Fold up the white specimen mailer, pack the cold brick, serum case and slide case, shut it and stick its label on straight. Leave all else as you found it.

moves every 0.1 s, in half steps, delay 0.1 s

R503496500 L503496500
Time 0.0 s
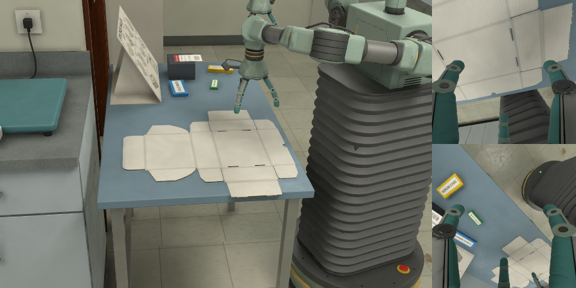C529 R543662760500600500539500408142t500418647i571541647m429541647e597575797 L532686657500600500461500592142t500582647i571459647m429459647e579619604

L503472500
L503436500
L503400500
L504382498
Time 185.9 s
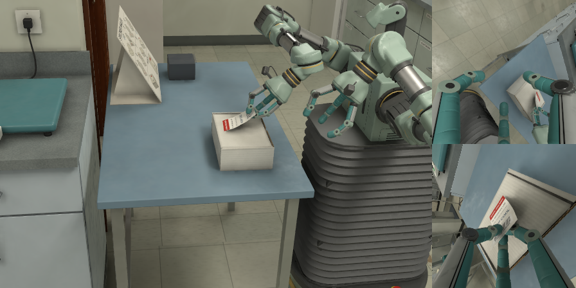C529 R532688640430571492570571508000t500489645i506502645m495501646e549634709 L570657566442581493420441491075t500546646i540477647m461477646e640649526

R501498506500494500500
R500498510500490500500
R501502511500490500500
R505506509
R506506505
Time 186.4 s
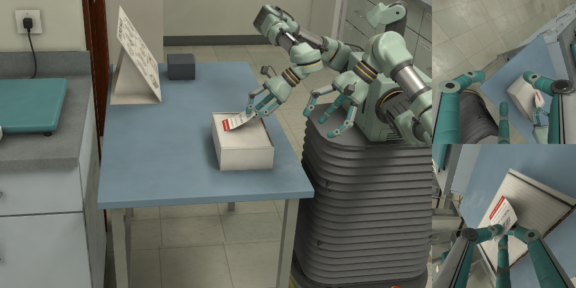C529 R532689641430571489570571511000t500489645i506502645m495501646e549635712 L570657566442581493420441491075t500546646i540477647m461477646e640649526

R505504504
hold
hold
hold
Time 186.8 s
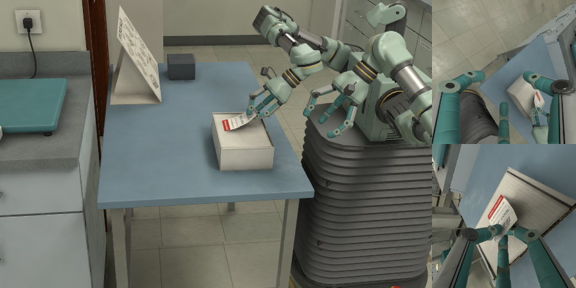C529 R532690641430571489570571512000t500489645i506502645m495501646e548635712 L570657566442581493420441491075t500546646i540477647m461477646e641649526

hold
hold
R506508502
R512518504
R515526504
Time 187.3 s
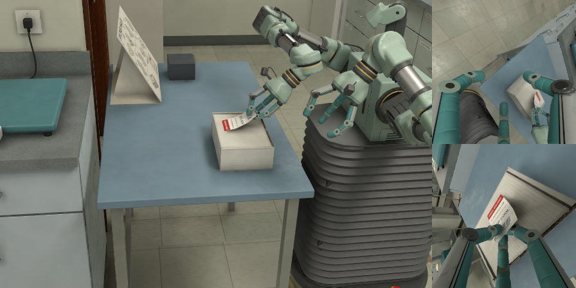C529 R533691641430571489570571512000t500489645i506502645m495501646e548636712 L570657566442581493420441491075t500546646i540477647m461477646e641649526

R512526504
R508518503
R506510502
hold
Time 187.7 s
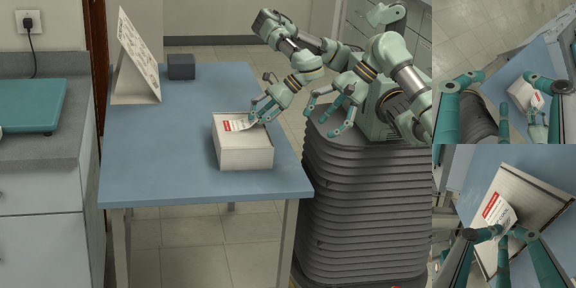C529 R534695642430571489570571512000t500489645i506502645m495501646e547637711 L570657566442581493420441491075t500546646i540477647m461477646e641649526

hold
hold
R500494503500500497500t500506497i490496494m510496494
R499492502500500490500t500502499i497498498m504499498
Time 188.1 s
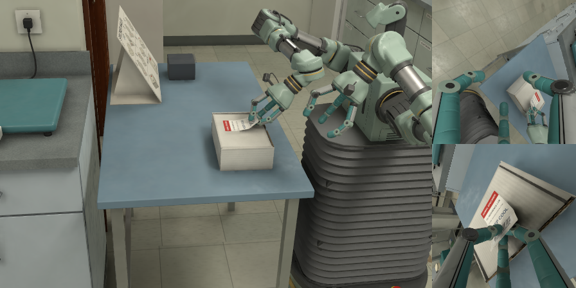C529 R534695642430571489570571512000t500489645i506502645m495501646e547638710 L570657566442581493420441491075t500546646i540477647m461477646e640649526

R494490501505500474500t500499500i501500500m499500500
R490490500507500458500t500498500i502501500m498501500
R484490501511500443500t500497500i502501500m497502500
R481492498511500433500t500496500i503502500m496502500
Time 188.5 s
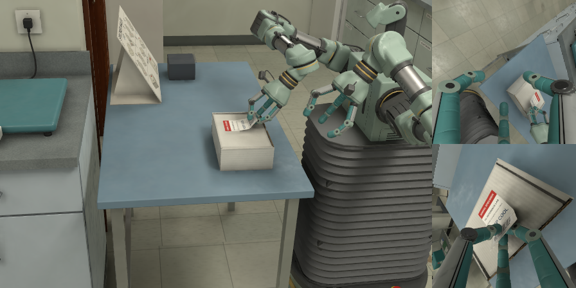C529 R533694642445583492582555514003t500487645i508503646m494502645e546640714 L570657566442581493420441491075t500546646i540477647m461477646e641649526

R480494497512500429500t500491501i509506501m487509501
R480498497511500427500t500494501i511507500m485510501
R482502497511500430500i509506500m485510501
R484506498510500432500i504503500m489507500
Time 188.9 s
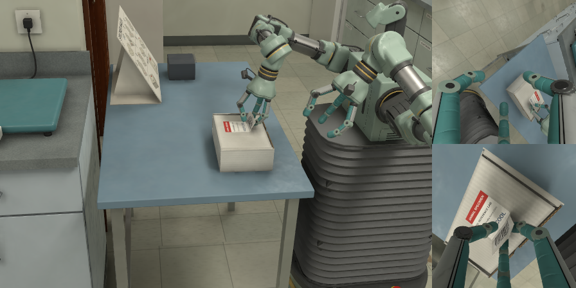C529 R531694641478598497596522516023t500479646i517509646m483509646e545643713 L570657566442581493420441491075t500546646i540477647m461477646e641649526

R488512499509500439500m493505501
R492514501508500448500
R496512502506500466500i499500500m498500501
R499508502503500482500m500498501
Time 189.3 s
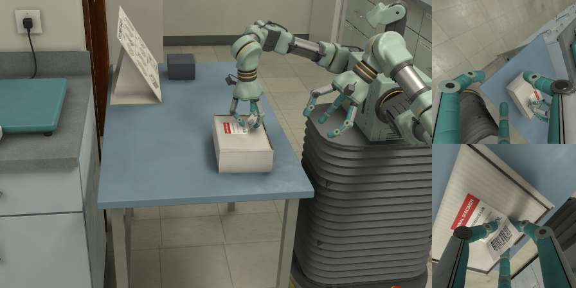C529 R530696641514599502598486516032t500480646i519511646m476516646e545646706 L570657566442581493420441491075t500546646i540477647m461477646e641649526

Rt500504499i495497498m503496499
Rt500509496i488493494m512491495
Rt500514493i482489489m519487490
Rt500510496i486492493m515490493
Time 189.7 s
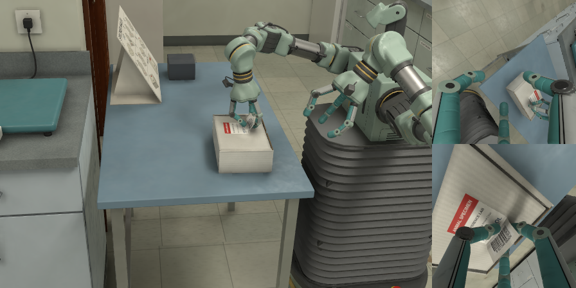C529 R530697641517598503597482516008t500489642i508505641m486509642e545647705 L570657566442581493420441491075t500546646i540477647m461477646e641649526

Rt500490505i511506506m496502505
Rt500485507i516509509
R504496505t500484506i517509508
Rt500486505i506503502
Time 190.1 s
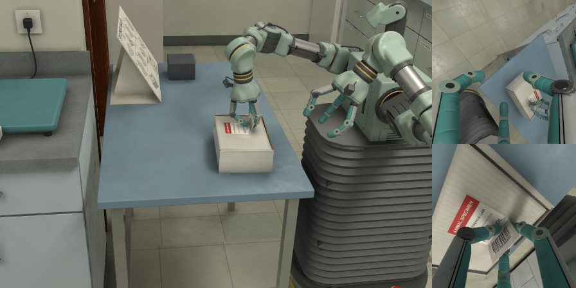C529 R530697641517598503597483516022t500484645i519511647m483510646e545647705 L570657566442581493420441491075t500546646i540477647m461477646e641649526

Rt500487504i500500499
R498504503t500487504
Rt500487504i498499499m499500500
Rt500487505
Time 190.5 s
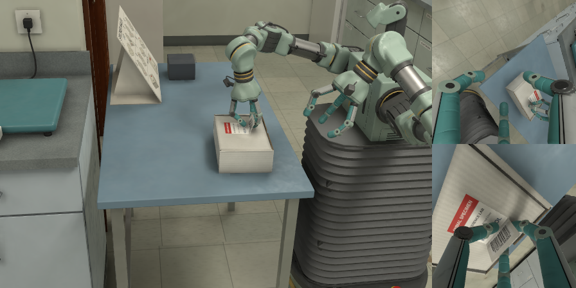C529 R530696641517599503597483516025t500481645i519511647m482510647e545647705 L570657566442581493420441491075t500546646i540477647m461477646e640649526

hold
R500506503t500477504i507504500m492504500
R502508504t500466501i515508500m485509500
R505508504t500462500i516509500m484509500
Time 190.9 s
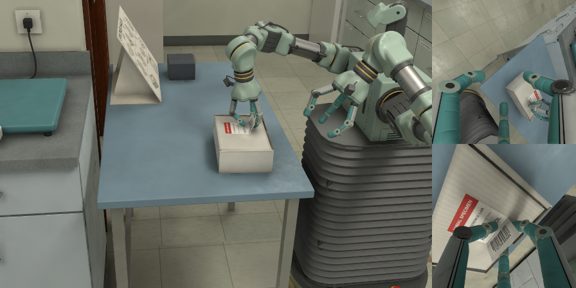C529 R531696641517599503597483516033t500477646i522512646m478512647e545647705 L570657566442581493420441491075t500546646i540477647m461477646e640649526

R505510504499500502500t500463499
R505510504t500469499
R504512505500500500500
R505512506t500497502i497498499m503498499
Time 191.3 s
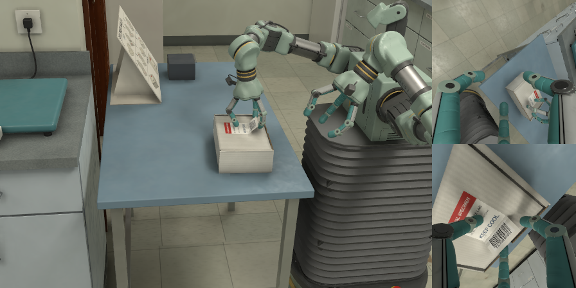C529 R532696641515599502598485516071t500450644i535520647m465520647e545646706 L570657566442581493420441491075t500546646i540477647m461477646e640649526

R506512505501500498500t500514502i488493497m513493497
R508512506501500498500t500524499i478487493m523487492
R514512505t500528495i475486489m525486489
R516510505502500497500t500519496i489494495m511494495
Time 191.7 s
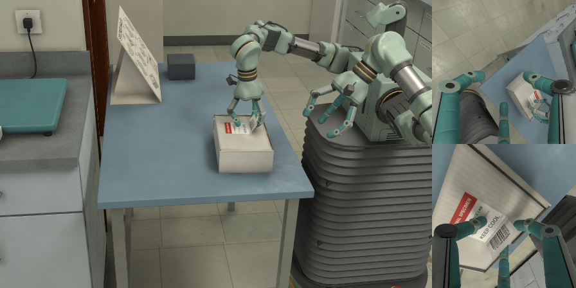C529 R532697641514599502598486516027t500470643i515509640m485508640e544647707 L570657566442581493420441491075t500546646i540477647m461477646e640649526

R515502504t500503501i504503503m495503503
R512496504500500500500t500493504i513508507m486508507
R512496504499500502500t500490504i514508506m486508506
R511492506t500490502i511506503m489506503
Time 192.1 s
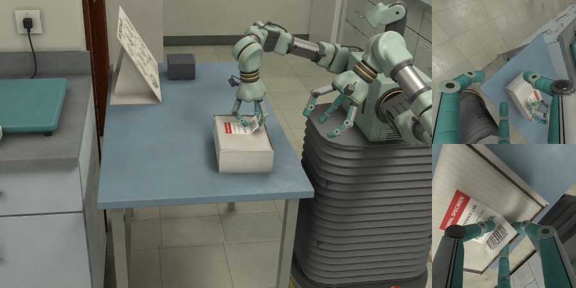C529 R534697642514599502598486516038t500471644i522513644m477513644e544647708 L570657566442581493420441491075t500546646i540477647m461477646e641649526

R509480505t500492502i508504502m492504502
R505470494500502503500t500499501i498499499m502499499
R503464477499506504500t500508498i489494496m511494496
R492472468499508512500t500494501i508504501m493505501
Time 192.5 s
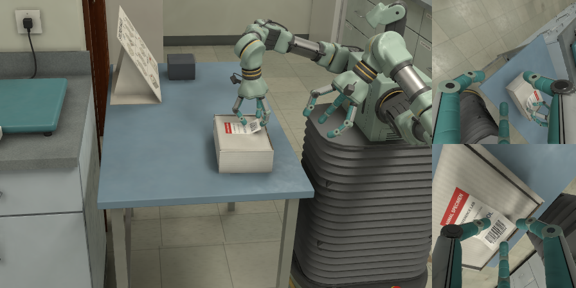C529 R535694641513599502598487516047t500467645i526515645m473515645e545645708 L570657566442581493420441491075t500546646i540477647m461477646e641649526

R468486473498506516500
R452504483497504520500i512507503m488507503
R452520493497502518500
R467528497497500513500
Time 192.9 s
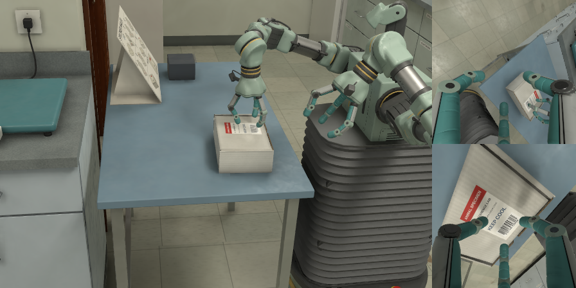C529 R529693637503600501599496512064t500460647i535520647m466520647e546643703 L570657566442581493420441491075t500546646i540477647m461477646e641649526

R484532501
R496528502
R502520501
hold
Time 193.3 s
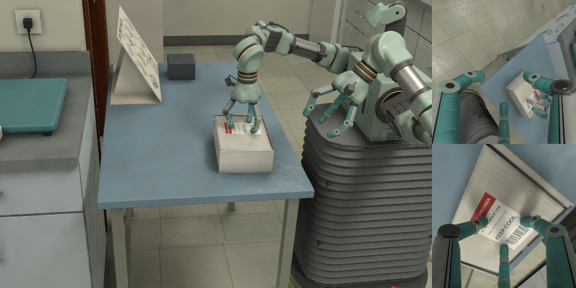C529 R526697636499600500599500512064t500460646i535520647m465520647e545646704 L570657566442581493420441491075t500546646i540477647m461477646e641649526

hold
Rt500498501m499500500
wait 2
R508470503501500506500i501501500
R519430505499500514500t500497501
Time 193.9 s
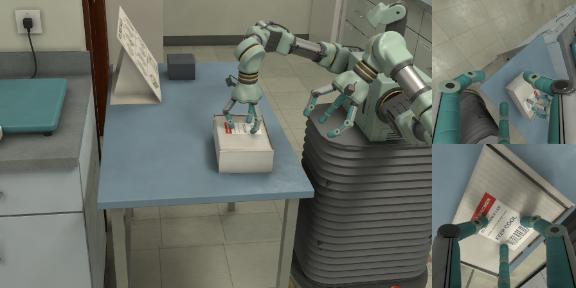C529 R526697636499600500599501512064t500460646i535520647m465520647e545646704 L570657566442581493420441491075t500546646i540477647m461477646e640649526

R545400507497500523500
R574394512495500529500t500501500
R596404516494500531500
R605414518494500531500e531436522
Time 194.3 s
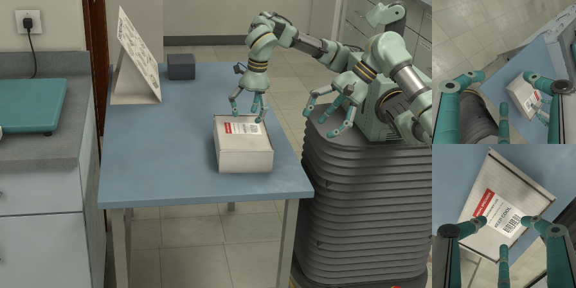C529 R531685637488599499599512512067t500458647i536521647m465520647e548637706 L570657566442581493420441491075t500546646i540477647m461477646e641649526

R608418518495500529500e536436513
R609420519497500530500
R609420519497500530500
R605424518497500530500
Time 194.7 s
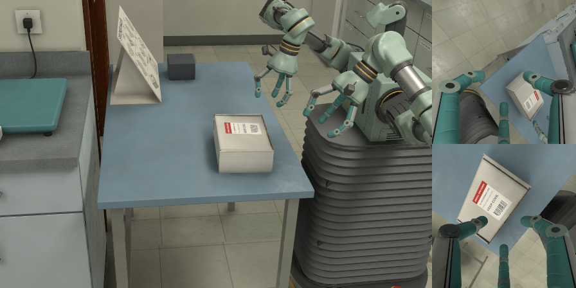C529 R550670639469595496594532512066t500459647i536521647m465520647e557622710 L570657566442581493420441491075t500546646i540477647m461477646e640649526

R576446513497500520500
R542470507
hold
hold
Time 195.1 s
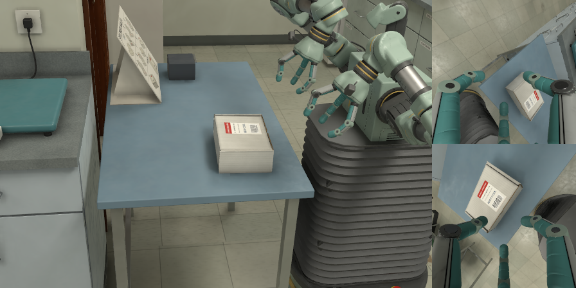C529 R561661641458591495590543511066t500459647i536521647m465520647e562615709 L570657566442581493420441491075t500546646i540477647m461477646e640649526

hold
hold
hold
hold
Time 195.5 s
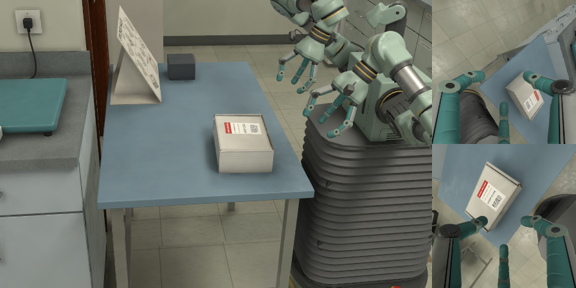C529 R561661641458591495590542511066t500459647i536521647m465520647e562615709 L570657566442581493420441491075t500546646i540477647m461477646e640649526

hold
hold
hold
hold
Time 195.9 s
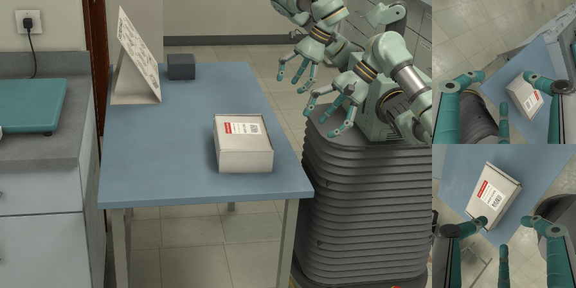C529 R561661641458591495590542511066t500459647i536521647m465520647e562615709 L570657566442581493420441491075t500546646i540477647m461477646e640649526

hold
hold
hold
hold
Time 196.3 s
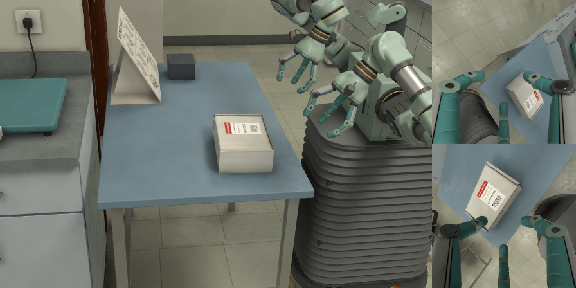C529 R561661641458591495590542511066t500459647i536521647m465520647e562615709 L570657566442581493420441491075t500546646i540477647m461477646e640649526

done
